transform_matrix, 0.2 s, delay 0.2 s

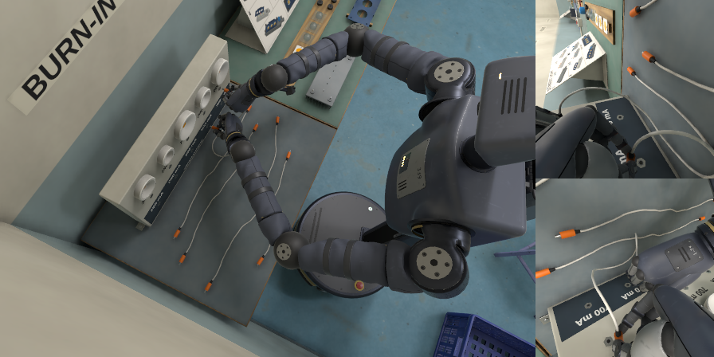R 643 -222 167, 70 -53 -49, 16 77 -61, 1, tips 14 35 124, 16 57 126, 6 44 67, -10 41 59, -22 41 53. L 662 -129 80, 78 -12 -61, 21 98 7, 1, tips 14 -35 124, 16 -57 126, 7 -44 64, -10 -43 57, -22 -41 52. Base. Camera 429 367 1105, 2 -34 -94, -97 -24 6
right matrix: -0.702 0.155 0.695 0.643 -0.351 0.774 -0.527 -0.222 -0.620 -0.614 -0.488 0.167; gripper: 0.001; thumb: 0.014 0.035 0.124; index: 0.016 0.057 0.126; middle: 0.006 0.044 0.067; ring: -0.010 0.041 0.059; little: -0.022 0.041 0.053
left matrix: -0.592 0.207 0.779 0.662 0.179 0.976 -0.123 -0.129 -0.786 0.066 -0.615 0.080; gripper: 0.001; thumb: 0.014 -0.035 0.124; index: 0.016 -0.057 0.126; middle: 0.007 -0.044 0.064; ring: -0.010 -0.043 0.057; little: -0.022 -0.041 0.052
base: 0.000 0.000 0.000

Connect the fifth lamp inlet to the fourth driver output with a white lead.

right matrix: -0.694 0.163 0.701 0.644 -0.329 0.795 -0.510 -0.224 -0.640 -0.585 -0.498 0.162; gripper: 0.000; thumb: 0.016 0.041 0.122; index: 0.017 0.051 0.124; middle: 0.006 0.044 0.066; little: -0.021 0.040 0.054
left matrix: -0.595 0.206 0.777 0.664 0.151 0.978 -0.144 -0.129 -0.790 0.031 -0.613 0.075; gripper: 0.000; thumb: 0.015 -0.042 0.122; index: 0.017 -0.051 0.124; middle: 0.006 -0.044 0.065; ring: -0.010 -0.042 0.058; little: -0.021 -0.041 0.052
